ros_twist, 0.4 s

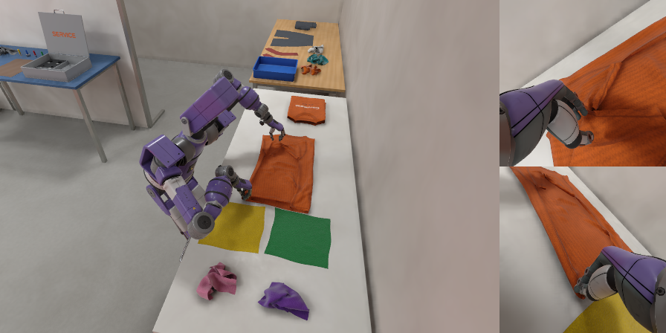R 305 79 831, -3 -3 -100, 62 79 -5, 0, tips 13 49 122, 22 46 124, 1 50 127, -13 47 122. L 225 591 858, 0 1 -100, -85 -53 0, 30, tips 15 -24 124, 21 -69 125, 4 -69 125, -13 -70 122. Base. Camera 891 -806 1956, -40 64 -66, 84 54 2

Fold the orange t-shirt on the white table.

right_twist: {linear: {x: 0.000, y: 0.000, z: 0.000}, angular: {x: 0.00, y: 0.00, z: 0.00}}
right_gripper: {position: 0.000}
right_thumb: {thumb_x: 0.000, thumb_y: 0.000, thumb_z: 0.000}
right_index: {index_x: 0.000, index_y: 0.000, index_z: 0.000}
right_middle: {middle_x: 0.000, middle_y: 0.000, middle_z: 0.000}
right_ring: {ring_x: 0.000, ring_y: 0.000, ring_z: 0.000}
left_twist: {linear: {x: 0.010, y: -0.002, z: -0.067}, angular: {x: 0.00, y: 0.00, z: 0.00}}
left_gripper: {position: 0.030}
left_thumb: {thumb_x: 0.000, thumb_y: 0.000, thumb_z: 0.000}
left_index: {index_x: 0.000, index_y: 0.000, index_z: 0.000}
left_middle: {middle_x: 0.000, middle_y: 0.000, middle_z: 0.000}
left_ring: {ring_x: 0.000, ring_y: 0.000, ring_z: 0.000}
cmd_vel: {linear: {x: 0.000, y: 0.000}, angular: {z: 0.000}}
